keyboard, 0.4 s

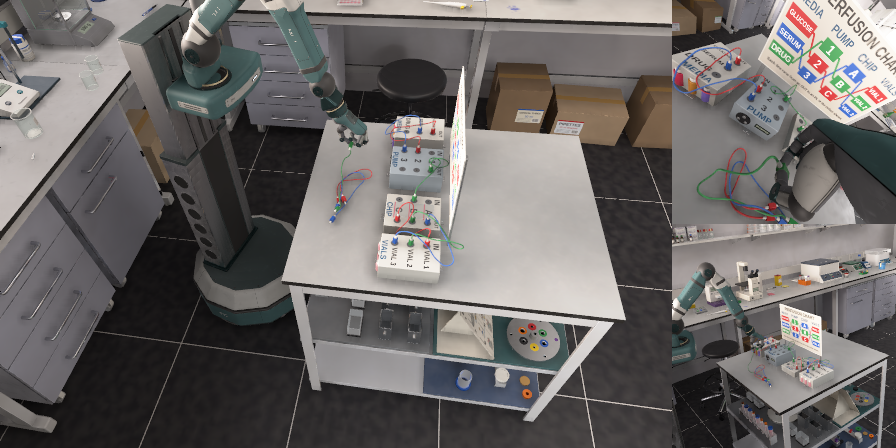R 5 1001 1184, -15 99 6, 93 16 -34, 2, tips 16 34 107, 19 56 108, 6 45 63. Base. Camera 1173, -4 76 65, 100 5 0

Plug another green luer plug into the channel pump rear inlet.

> x1
